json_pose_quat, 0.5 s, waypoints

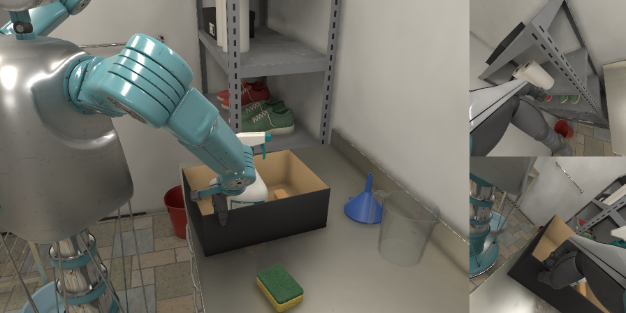R 150 -424 107, 1 0 -100, 68 73 1, 0, tips 15 37 124, 23 49 125, 4 51 125. L 497 -23 574, 0 0 -100, -100 0 0, 96, tips 15 12 123, 21 -106 124, 4 -106 125. Camera -421 -840 640, 74 49 -46, 54 -84 -3
{"right": {"position": [0.150, -0.424, 0.107], "rotation": [0.003, 0.366, 0.930, 0.003], "gripper": 0.000, "thumb": [0.015, 0.037, 0.124], "index": [0.023, 0.049, 0.125], "middle": [0.004, 0.051, 0.125]}, "left": {"position": [0.497, -0.023, 0.574], "rotation": [0.001, 0.707, -0.707, -0.001], "gripper": 0.096, "thumb": [0.015, 0.012, 0.123], "index": [0.021, -0.106, 0.124], "middle": [0.004, -0.106, 0.125]}}

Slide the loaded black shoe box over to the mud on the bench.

{"right": {"position": [0.130, -0.427, 0.107], "rotation": [0.001, 0.366, 0.930, 0.003], "thumb": [0.018, 0.059, 0.116], "index": [0.020, 0.036, 0.120], "middle": [0.005, 0.045, 0.122]}, "left": {"position": [0.496, -0.023, 0.573]}}
